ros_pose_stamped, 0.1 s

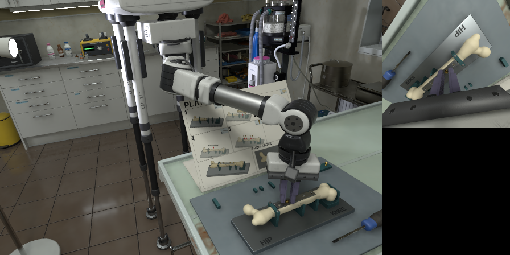R 902 5 90, 0 0 -100, -57 -82 0, 12. Base. Camera 1256 -398 552, -82 35 -45, 43 90 -7
pose: {position: {x: 0.9023, y: 0.0054, z: 0.0902}, orientation: {x: 0.954, y: -0.300, z: -0.001, w: 0.001}}
gripper: {position: 0.0123}
base: {forward: 0.0000, left: 0.0000, turn_left: 0.000}

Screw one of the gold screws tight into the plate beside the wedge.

pose: {position: {x: 0.9023, y: 0.0052, z: 0.0900}, orientation: {x: 0.997, y: -0.073, z: -0.001, w: 0.001}}
